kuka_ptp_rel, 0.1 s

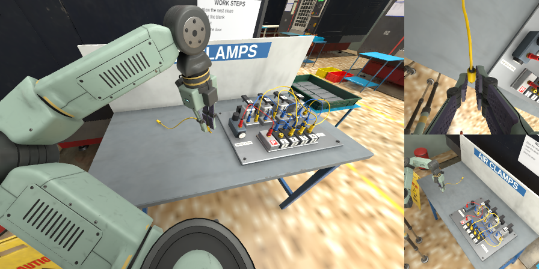R joints -67 110 53 119 52 98 -107, 566 -42 217, 8 -18 -98, 65 -73 19, 13. Torso joints 607. Base. Head -4 44. Camera 238 -5 491, 72 -5 -69, -7 -100 0

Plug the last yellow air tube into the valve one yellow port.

PTP_REL {A1 0.86, A2 0.99, A3 -3.10, A4 2.48, A5 -0.57, A6 -1.88, A7 -0.72}
GRIP(0.0)
